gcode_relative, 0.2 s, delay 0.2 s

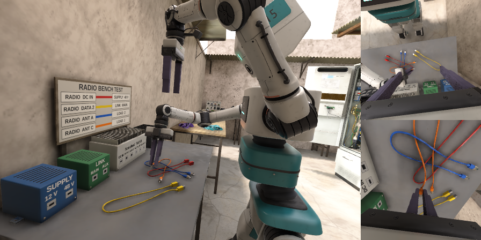R 517 18 68, 0 37 -93, -100 5 2, 13. L 425 118 410, 0 0 -100, 0 100 0, 128. Base. Camera 230 774 397, 22 -96 -14, -97 -24 8

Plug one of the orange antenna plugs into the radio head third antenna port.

T1 G91 G1 X14.2 Y-43.2 Z1.4 A-1.8 B0.1 C-12.6 S0.0
